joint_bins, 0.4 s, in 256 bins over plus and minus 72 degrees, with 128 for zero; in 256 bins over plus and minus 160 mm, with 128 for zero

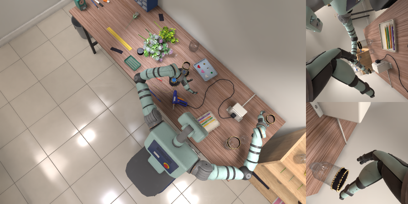R joints 70 61 -21 93 68 -67 -24, 747 -304 155, 70 -42 -58, 51 86 0, 81, tips 13 -10 103, 18 89 104, 3 90 105. L joints 61 85 7 118 152 -81 -58, 479 198 307, 71 -41 -57, 50 87 0, 81, tips 13 10 103, 18 -89 104, 3 -90 105. Torso joints 82. Base. Camera -146 -54 1753, 23 23 -95, 74 -67 1

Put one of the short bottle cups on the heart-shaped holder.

127 124 127 112 127 141 112 255 128 128 128 128 128 128 128 128 128 128 128 128 128 128 128 128 255 128 128 128 128 128 128 128 128 128 128 128 128 128
